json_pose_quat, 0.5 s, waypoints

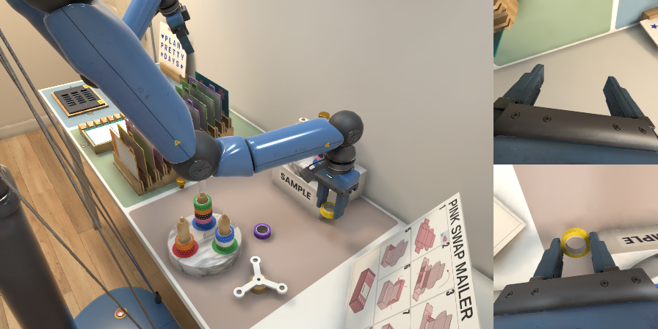R 535 -381 954, 0 0 -100, -4 100 0, 43. L 575 349 1165, 44 11 -89, 36 89 29, 94. Base. Camera -50 -795 1573, 50 64 -58, 79 -61 1
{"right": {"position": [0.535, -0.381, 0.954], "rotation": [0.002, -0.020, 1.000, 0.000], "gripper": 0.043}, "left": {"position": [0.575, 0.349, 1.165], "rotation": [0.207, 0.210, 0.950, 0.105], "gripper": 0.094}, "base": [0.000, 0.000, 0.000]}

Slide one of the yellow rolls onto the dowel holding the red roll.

{"right": {"position": [0.438, -0.337, 1.000], "rotation": [0.000, -0.020, 1.000, 0.001], "gripper": 0.038}, "left": {"position": [0.574, 0.349, 1.166]}}
